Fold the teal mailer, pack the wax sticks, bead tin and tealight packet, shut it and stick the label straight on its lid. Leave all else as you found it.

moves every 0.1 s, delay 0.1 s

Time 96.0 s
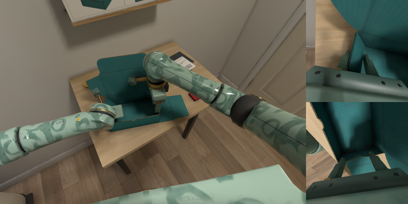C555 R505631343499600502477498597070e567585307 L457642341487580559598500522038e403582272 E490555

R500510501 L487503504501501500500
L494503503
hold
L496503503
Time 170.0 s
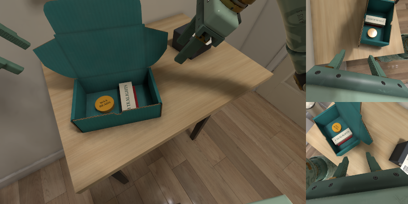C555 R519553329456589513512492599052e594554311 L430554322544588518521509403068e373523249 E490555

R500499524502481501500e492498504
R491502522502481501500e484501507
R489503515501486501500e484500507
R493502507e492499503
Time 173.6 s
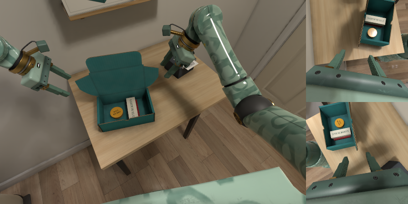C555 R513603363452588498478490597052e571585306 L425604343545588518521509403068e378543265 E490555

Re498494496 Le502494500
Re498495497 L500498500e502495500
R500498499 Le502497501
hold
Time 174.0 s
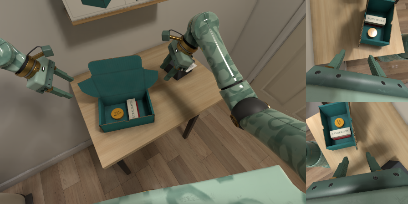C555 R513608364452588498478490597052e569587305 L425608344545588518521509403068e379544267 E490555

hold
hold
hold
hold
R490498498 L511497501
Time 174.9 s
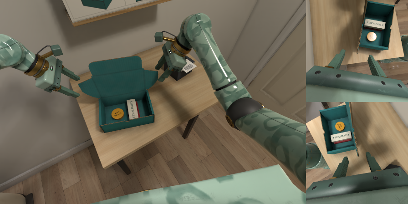C555 R506608363452588498478490597052e565587305 L432608346544588519521510403068e381545270 E490555

R496498499
hold
hold
R500500499500500500460 L500499500500499500460
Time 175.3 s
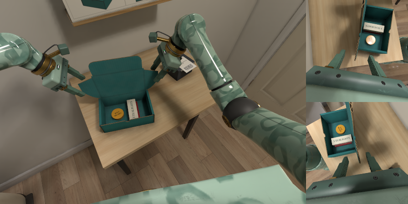C555 R503608362452588498478490597052e563587306 L436608346544588518521510403068e382544271 E490555

R500500499500500500460 L500499500500499500460
R500499499500500500460 L500499499500500500460
R501499500500500500484 L500499499500500500470
hold
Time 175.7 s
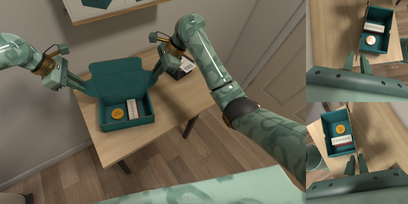C555 R503608362452588498478490597007e563587305 L436608346544588519522510403019e382544271 E490555

hold
R500499499501501500500
R501499497501504500500 L501499496501496500500
R501498494501507501500 L502498492501492500500
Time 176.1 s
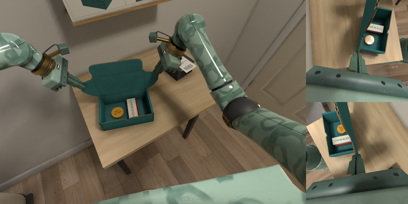C555 R503608362452588498478490597002e564587305 L436608346544588519522510403002e382544271 E490555

R501497492501508501500 L503498490501491499500
R501498492500509501500 L503499490501490499500
R500499493500512502500e502511487 L503500491502487499500
R500500493501516502500e501514483 L503500492502484499500
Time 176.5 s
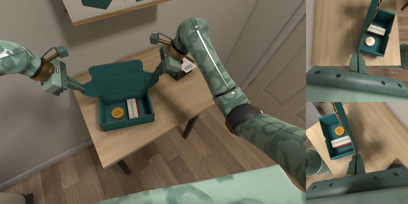C555 R503607359451587505491489599002e566591302 L437607343542587526535511407002e379543267 E490555

R500500492501518502500e502514482 L504500492502483498500
R500501491501518503500e501514482 L505501492502482498500
R499501492501518503500 L505501493502482498500
R498501492501518502500 L505501494502482497500
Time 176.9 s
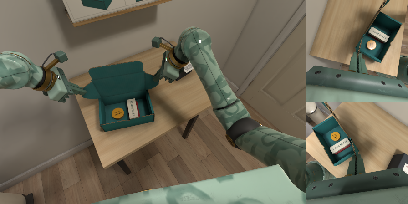C555 R504608356451585519517487598002e567597294 L438608340535585539558513420002e376543262 E490555

R497501492500518502500 L505501494502482497500
R497502492500518503500 L505501494502482498500
R497502493501518503500 L506501495502483497500
R497502493501517503500 L506502496502483497500
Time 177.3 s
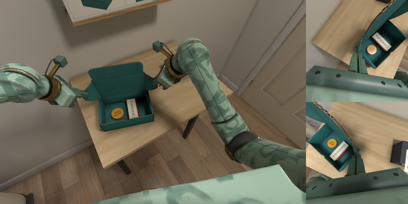C555 R503608353454582534544487589002e566602287 L440608337525583551579513440002e375545261 E490555

R497501493500517503500e486509483 L506502496501482497500
R496501494499518503500 L507501496501482497500
R495501495500518503500 L507501497501483497500e507506510
R495501495500517503500 L507501497502483497500
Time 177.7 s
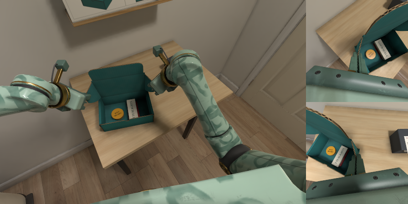C555 R501609350462580546567490574002e560606279 L443609335514580558592511463002e377549263 E490555

R495501495500517503500 L507501498502482497500
R495501495500517504500 L507501498502482496500
R495501495500517504500 L507501498502483496500
R494501495500517504500 L507501498503483497500
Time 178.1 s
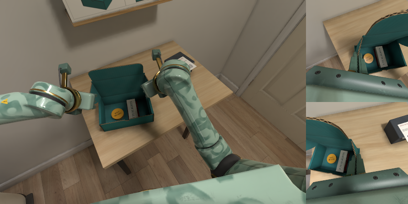C555 R499609348471578556585493553002e553608273 L446609334501578562599507490002e382553268 E490555

R494502495501517504500 L507501498503483497500
R495502495501517504500 L508501499503483496500e516510514
R495502496502516505500e494500495 L507501499504483496500e517510513
R495503496504514505500e503501498 L507502498506485497500
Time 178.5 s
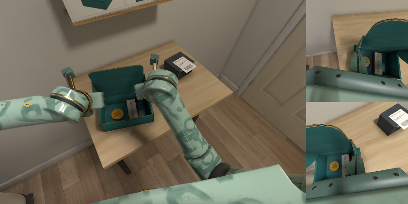C555 R496610346483576563596498528002e546609267 L449610334488576564599502517002e388558274 E490555

R499506494509508505500e517505492 L505506495511492500500
R502509491515503504500e533508487 L503509491515498503500
R503511489517500504500e541507489 L503511489518500504500
R503512490518500504500e540504491 L503512490518499504500
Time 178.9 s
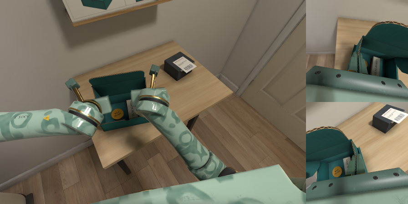C555 R496612343487565575599503514002e554611264 L451613332479565573595497530002e393566275 E490555

R502513491518500504500e535501492 L502513491518499504500
R501512492516499503500 L501512492516500504500
R501508495510499501500 L501507494510500502500
R500503498503500500500
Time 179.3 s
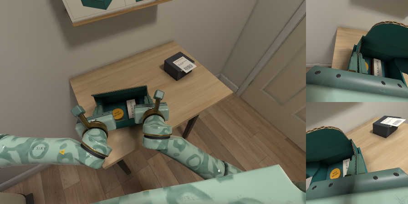C555 R496617340484545588599506515002e569611260 L452617328475545586595495530002e396576271 E490555

hold
L500500500
R500500500500500500540
R500500500500500500540
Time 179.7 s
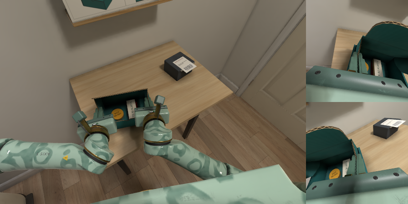C555 R496618339483539590599506516002e570611260 L452619328475540588595495530002e397577270 E490555

R500500500500500500537
hold
R501499499
R502497494
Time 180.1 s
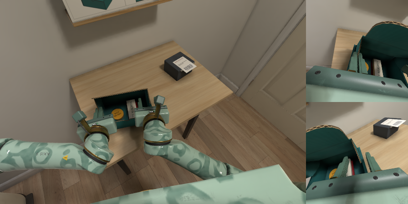C555 R496619339483539590598506516050e570611260 L452619328475540588595495530002e397577270 E490555

R503494488
R504493485
R506493485500500499500
R514496493500499498500
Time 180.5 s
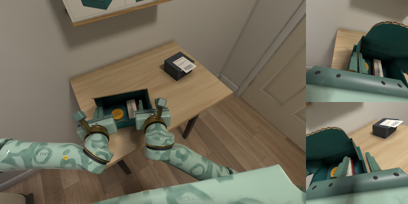C555 R498617335483540590598506516050e571612257 L452619328475540588595495530002e397577270 E490555

R522498502499497497500e526495504
R529497506497493495500e535491512 L501500500500500500500
R530493507495490492500e539488515
R522488507495489491500e530488519
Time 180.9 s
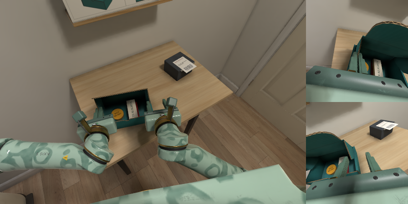C555 R507615334480542588598501522050e582610257 L452619328475540588595495530002e397577270 E490555

R513483507495488490500
R506481507494487489500
R501480508494487489500
R497480507494487490500
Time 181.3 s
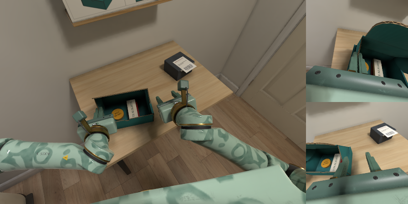C555 R513609337471553580591489540050e592605267 L452619328475540588595495530002e397577270 E490555

R495480506494487490500
R494481505493487490500
R492481505493487489500
R490482504494487489500e484487534
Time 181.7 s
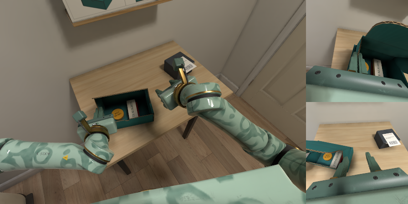C555 R512600340466565568579480559050e589601280 L452619328475540588595495530002e397577270 E490555

R488483503494487490500
R486484501494487490500
R484485500494487490500
R483487499493487490500
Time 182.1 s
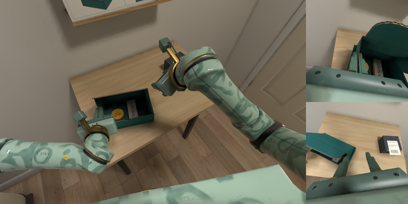C555 R507592342465576555561474575050e581595294 L452619328475540588595495530002e397577270 E490555

R482489499494487490500
R481492498494487490500
R480494497494487490500
R479495497494486489500
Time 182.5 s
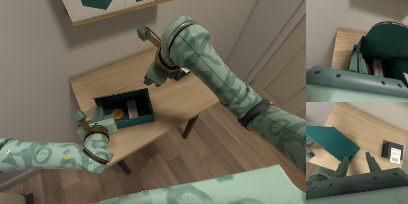C555 R499588342468585541541473587050e572585306 L452619328475540588595495530002e397577270 E490555

R479497497494486489500
R479499496494487490500e482473518
R479500496494487490500e481474515
R480501497494487490500e479476512
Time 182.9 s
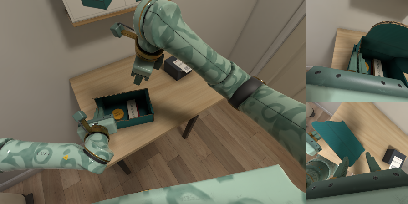C555 R490587340476593527517476596050e563574315 L452619328475540588595495530002e397577270 E490555

R480503497494487490500e478477510
R480504497494488490500
R480505497495487490500
R482508497495487491500e473487500
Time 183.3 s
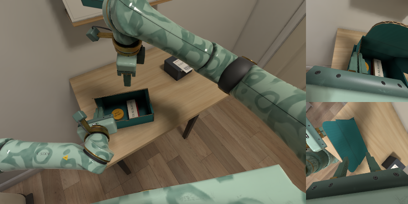C555 R481588339488598515495485599050e552563320 L452619328475540588595495530002e397577270 E490555

R485510496495488492500e478487499
R492510492497493495500
R500510488 L500499499
R504512486
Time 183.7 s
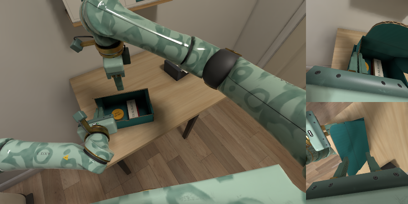C555 R475592337499600507477493597050e543559319 L452619328475540588595495530002e397577270 E490555

R504512487
R503515488
R502517490
R502518493
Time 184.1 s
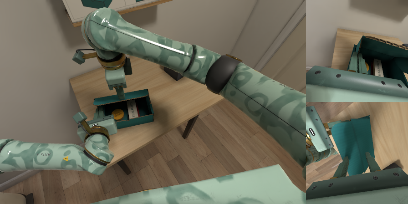C555 R476598332498600507477493597050e545563318 L452619327475539589595495529002e397577270 E490555

R502519495
R501518498504500500500
R501515500507500501500e502518492
R501509500505500501500
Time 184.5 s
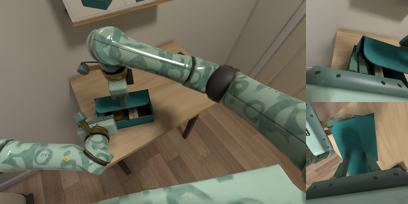C555 R476605330498600509477490597050e546569316 L452619327475539589595495529002e397577270 E490555

hold
hold
hold
L500498500501500500514
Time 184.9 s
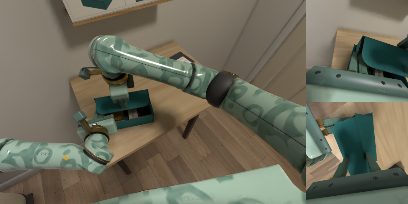C555 R476607331497599514477486596050e547572315 L452619327475540588595495529002e397577270 E490555

hold
R500502500
hold
L501499497
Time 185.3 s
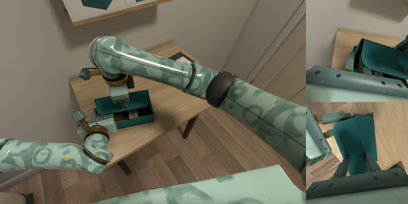C555 R476607330497599513477486596051e547572315 L452618328475539588595495529016e397577270 E490555

L502497491
L503495486
L503493484
L496494486498500499500
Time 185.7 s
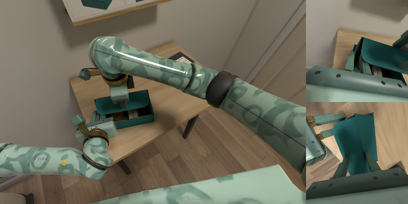C555 R476607330497599513477486596051e547572315 L453617323475539588595495529016e396579268 E490555

L483497491495501497500e479488487
L475500497491503495500
L477501500486504493500
L481502501484505492500
